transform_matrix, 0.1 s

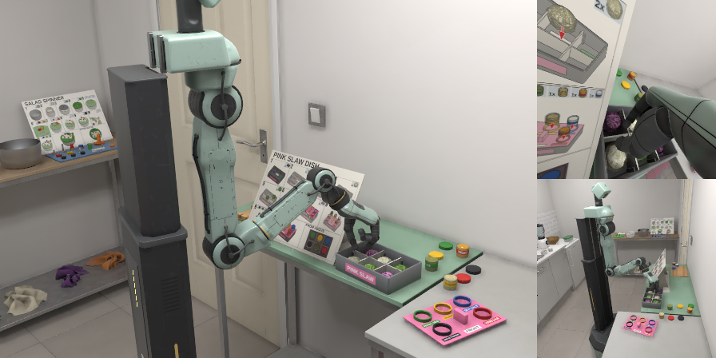R 512 -30 76, 3 3 -100, 91 -41 2, 10, tips 20 36 149, 21 76 150, 8 52 90, -13 48 80. Base. Camera -447 -1449 891, 39 86 -33, 90 -43 -4
matrix: 0.407 0.913 0.033 0.512 0.912 -0.408 0.026 -0.030 0.037 0.019 -0.999 0.076; gripper: 0.010; thumb: 0.020 0.036 0.149; index: 0.021 0.076 0.150; middle: 0.008 0.052 0.090; ring: -0.013 0.048 0.080
base: 0.000 0.000 0.000

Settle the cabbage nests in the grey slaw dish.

matrix: 0.423 0.905 0.047 0.546 0.904 -0.425 0.054 -0.023 0.069 0.019 -0.997 0.067; thumb: 0.019 0.036 0.149; index: 0.020 0.076 0.150; ring: -0.013 0.048 0.079
